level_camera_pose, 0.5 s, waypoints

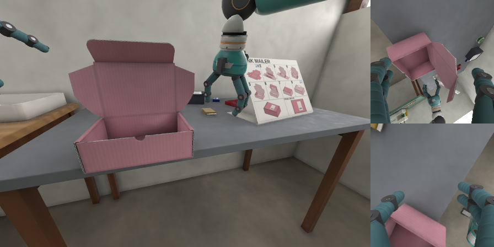R 114 90 406, 1 97 25, 70 18 -70, 88, tips 0 -55 146, 12 49 147, -12 50 147. L -335 -21 295, 51 72 47, -9 -49 86, 126, tips 0 75 146, 12 -74 146, -12 -74 147. Base. Camera 203, 0 36 93, 100 0 0
R529522352501597525570518430088t500500500i500500500m500500500 L416495324551572547491451586126t500500500i500500500m500500500 B500500500

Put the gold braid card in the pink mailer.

R535526367503595532594508468079t500506500i500497500m500496500 Lm500500499
